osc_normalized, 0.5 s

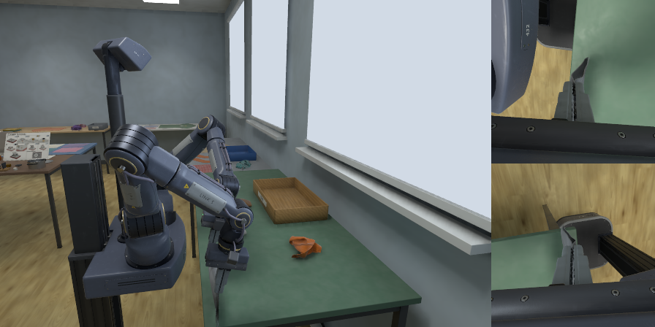R 269 -379 145, -25 0 -97, -97 1 25, 2. L 271 -142 146, -25 0 -97, 97 0 -25, 2. Base. Camera 198 -1098 688, 19 95 -25, 98 -20 0

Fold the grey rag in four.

[0.108, -0.032, -0.138, 0.009, 0.089, 0.013, 1.00, 0.101, -0.034, -0.140, -0.009, 0.073, 0.000, 1.00, 0.000, 0.000, 0.000]
